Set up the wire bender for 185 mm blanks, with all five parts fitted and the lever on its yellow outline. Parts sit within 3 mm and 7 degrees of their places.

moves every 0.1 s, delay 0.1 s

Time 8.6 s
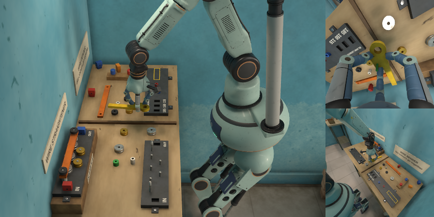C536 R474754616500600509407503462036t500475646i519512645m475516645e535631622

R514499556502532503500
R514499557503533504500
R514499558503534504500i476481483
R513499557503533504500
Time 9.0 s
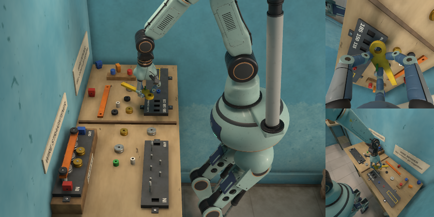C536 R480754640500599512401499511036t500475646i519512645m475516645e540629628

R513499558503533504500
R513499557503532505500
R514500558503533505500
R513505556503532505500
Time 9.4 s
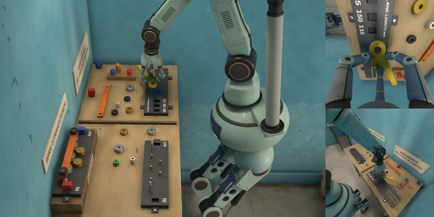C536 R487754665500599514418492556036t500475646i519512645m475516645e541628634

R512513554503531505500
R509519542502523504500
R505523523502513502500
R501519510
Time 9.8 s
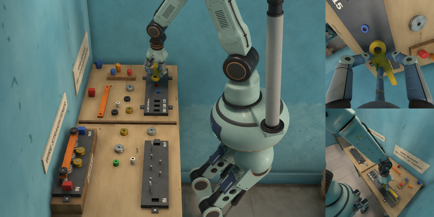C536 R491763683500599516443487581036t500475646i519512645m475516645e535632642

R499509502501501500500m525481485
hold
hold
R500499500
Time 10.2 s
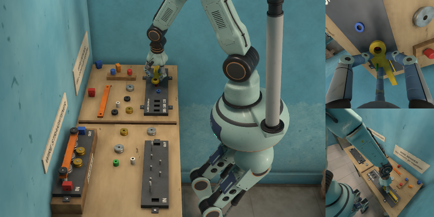C536 R491765683500599517444486582036t500475646i519512645m475516645e533633643

R501500500502499500500
R501502500503499499500
R502504499504498498500
R502505499504498498500
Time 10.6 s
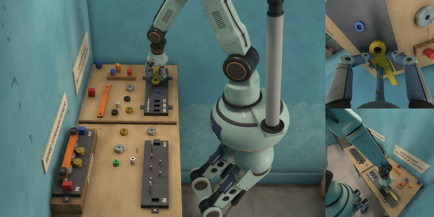C536 R492766683501598521442484580036t500475646i519512645m475516645e532633643

R502504500503498499500
R501503500
R501502501501500499500
R500501502
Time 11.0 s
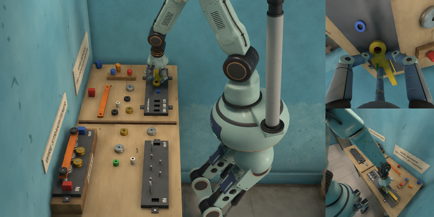C536 R492768683503597523441483579036t500475646i519512645m475516645e530634643

R500500503500500500500
R500500503
R501501503499500500500
R501502503495500500500i476482484m524481486
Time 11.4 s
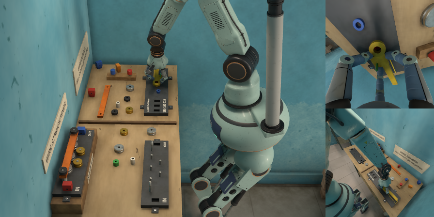C536 R492769684502598520440485579036t500474646i520511645m475515645e530635644

R501502503492500500500
R500503503491500500500
R500503502492500500500
R500504501494500500500
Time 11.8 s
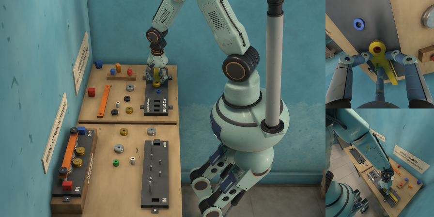C536 R492770684502600509441494580036t500474646i520511645m475515645e529636648

R500504500496500500500
R500503499t501524488i476483484m523480486
R500502499
hold
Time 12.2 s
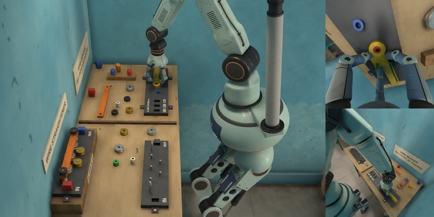C536 R492772684502600505441498581036t500474646i520511645m475515646e527637650

hold
R500501500t500514495i486490493m514489494
Rt500501500i499499500m502499500
Rt500498500i502501500m499501500
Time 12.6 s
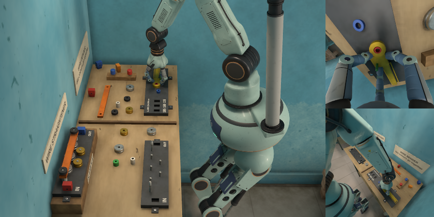C536 R492772684502600505441498580037t500474646i520512646m474516646e527637650

Rt500496500i503501500m497501500
Rt500490500i510505500m492504500
Rt500488500i512506500m491504500
Rt500488501i513507500m494503500
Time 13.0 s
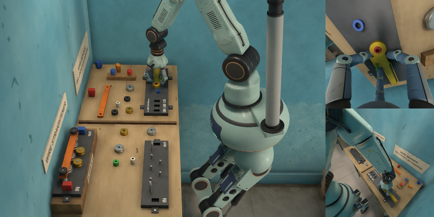C536 R492772684502600505441497580052t500467646i527515646m468519646e527637650

Rt500491501i511506500m500499500
R501495500t500494501i508505501
R501484500t500499500i499499500
R493473503500502501500t500511498i486492497m510494497
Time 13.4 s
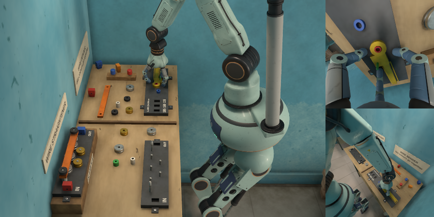C536 R492767684502600505441497581063t500459646i536520646m468519646e529636648

R478469510499508501500t500521495i474485492m520488493
R463474517498514501500t500504501i497499501m503498501
R452486522498518501500t500497502i504503503m497502502
R448495523498520501500t500500501i501501502m501500501
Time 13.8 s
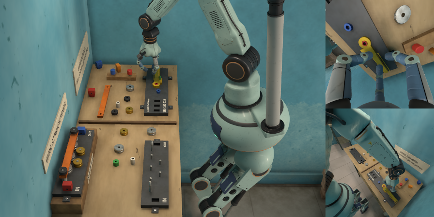C536 R478758691502600503456498590042t500469646i525514645m476514645e528637650

R448500523498520502500t500502501i500500502m499501502
R456503520499516502500t500504500i498499501m501499501
R469508514499511502500i498499500m501499500
R482510508499507501500t500507498i491495497m509495497
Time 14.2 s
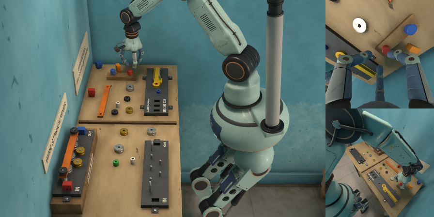C536 R460760699501600500479500598040t500472646i524514647m476514646e517647657

R494506503500503501500t500501500i498499500m502499500
Ri502501501m498501501
Rm495503502
R500500500
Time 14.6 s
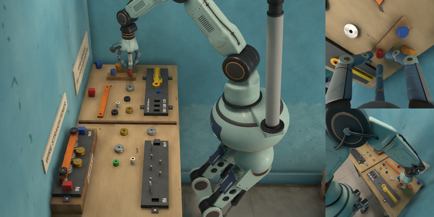C536 R458761700500600500482500598037t500473646i523513646m477513646e516649658

R500504501t500500501i501500500m499501500
R500511501
R500516500t500501499i498499499m502499499
R500516500t500505498i493496498m507496498
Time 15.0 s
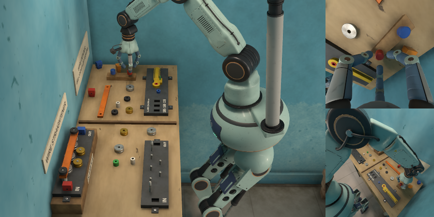C536 R458766700500600500482500598037t500474646i523513646m477513646e514650659

R501512500t500502500i498499500m501499500
R500506500t500505499i496498499m504497499
Rt500498501i503502501m497501501
R500500500
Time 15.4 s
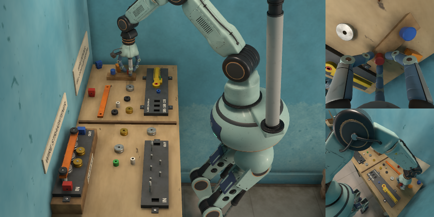C536 R458768700500600500482500598029t500477646i519511645m480511645e513652660

Rt500503501i498499501m502499501
Rt500504501i495497501
Rt500505500i496498500
Rt500505500i496498500m504498500
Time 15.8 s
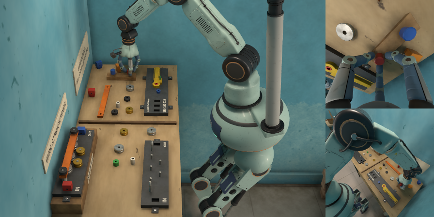C536 R458768700500600500482500598025t500479647i518510647m482510646e513652660

Rt500505500i496498500m504498500
Rt500501500i499499500m501500500
Rt500506497i492495496m508496496
Rt500512494i485491491m515491491
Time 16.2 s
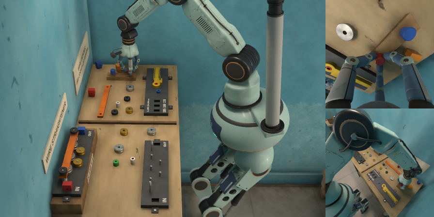C536 R458768700500600500482500598021t500482647i516509647m484509647e513652660

R500495500t500513493i483491490m516491490
R500485500i484491491m515491492
R504474497t500512494i484491491m516491492
R513466491t500513493i482490489m517490490
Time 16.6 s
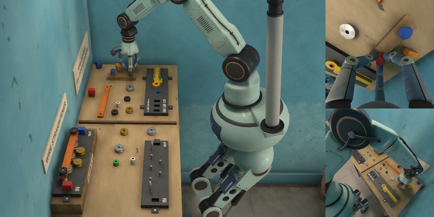C536 R459762700500600500482500598018t500484646i515509646m485509646e516649658

R523467484m518490490
R534478477
R542488472
R544497470i481489489m518490489
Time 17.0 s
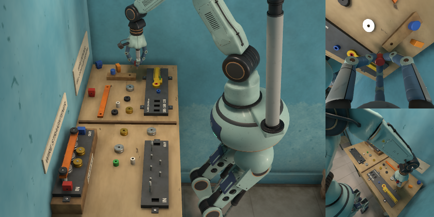C536 R472752690499600500482499598018t500484645i515509646m485509646e528637649

R542504471t500514493
R539511472
R530516479m518489489
R517519488
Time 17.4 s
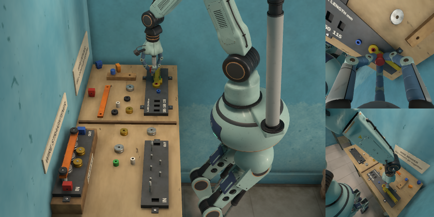C536 R488756679499600500482499598018t500484645i515509646m485509645e537631642

R507516495
R502508499500500499500
hold
R500500500
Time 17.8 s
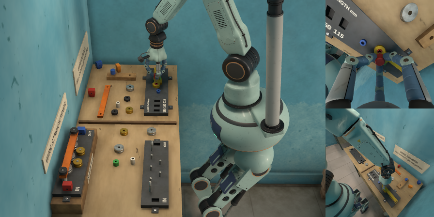C536 R490760677500600500482500598018t500484646i515509646m485508645e535632643

hold
R500501500
R500503500501500501500
R501505500
R501506500501500501500
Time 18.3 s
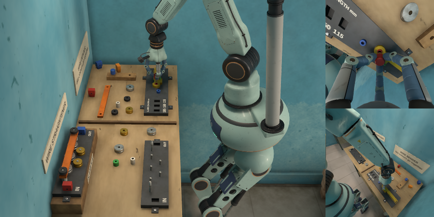C536 R490762677499600501482499598018t500484646i515509646m485508645e535632643

R500506500
R500505500
R500505500
R500506500
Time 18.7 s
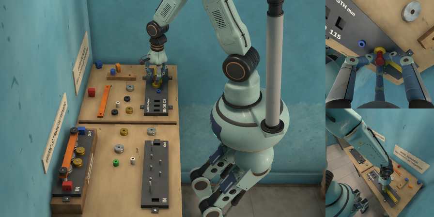C536 R490764677499600502482498598018t500484646i515509646m485508645e534633644

R500506500
R500506500
R500504500
R500502500
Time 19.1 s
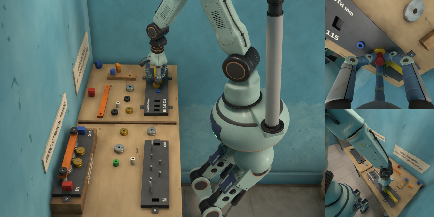C536 R490766677499600502482498598018t500484645i515509646m485508645e532634645

hold
hold
R500500500
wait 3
Rt500509496i487493493m513493494
Rt500502499i497498499m503498499
Rt500498500i501501500m499501500
Rt500497500i503502500m497502500
Rt500493500i506503500m494503500
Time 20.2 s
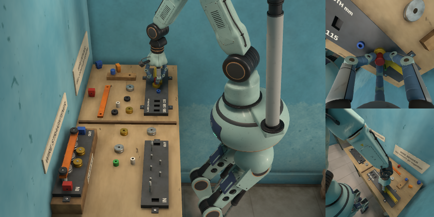C536 R490766677499600502482498598022t500481646i517510646m483509646e532634645

Rt500491500i507504500m493504500
Rt500493501
Rm497502501
R500496500
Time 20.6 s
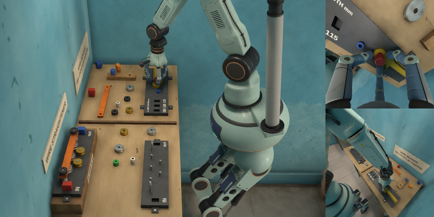C536 R490766677499600502482498598038t500473647i523513646m476513646e532634645

R499484500
R492476504
R473481513
R454491521
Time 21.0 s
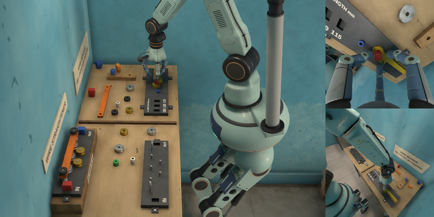C536 R483758681498600502482498598039t500473647i524513646m476513647e534633644

R443498525499501500500i500500501
R441500526
R443500525499500500500
R443500525
